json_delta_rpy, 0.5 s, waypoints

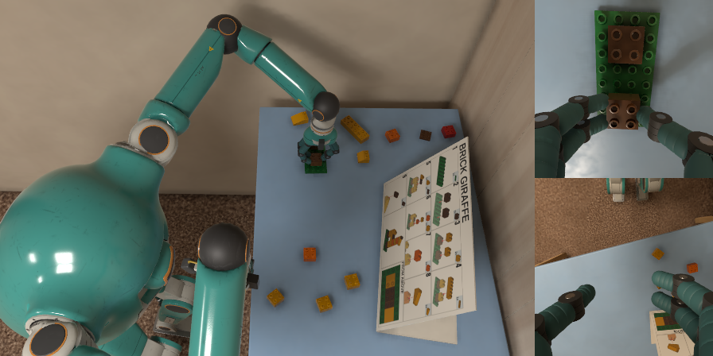R 365 -75 354, 0 0 -100, 0 100 0, 55, tips 0 -37 145, 12 35 146, -12 35 146. L 437 467 39, -3 2 -100, 98 22 -2, 25, tips 0 20 144, 12 -22 146, -12 -22 146. Base. Camera 499 -334 1253, -13 50 -86, 97 22 -2

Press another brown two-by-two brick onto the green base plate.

{"right": {"position": {"x": 0.1, "y": 0.0, "z": -0.1}, "thumb": {"thumb_x": 0.0, "thumb_y": -0.6, "thumb_z": 0.2}, "index": {"index_x": 0.0, "index_y": 0.4, "index_z": 0.0}, "middle": {"middle_x": 0.0, "middle_y": 0.4, "middle_z": 0.0}}, "left": {"position": {"x": 0.2, "y": -0.5, "z": -5.6}, "rotation": {"roll": 0.0, "pitch": -0.1, "yaw": 0.0}, "grip": 0.08, "thumb": {"thumb_x": 0.0, "thumb_y": -28.0, "thumb_z": -14.0}, "index": {"index_x": 0.0, "index_y": 24.0, "index_z": -10.0}, "middle": {"middle_x": 0.0, "middle_y": 24.1, "middle_z": -9.1}}, "base": {"forward": 0.0, "left": -0.1, "turn_left": 0.0}}
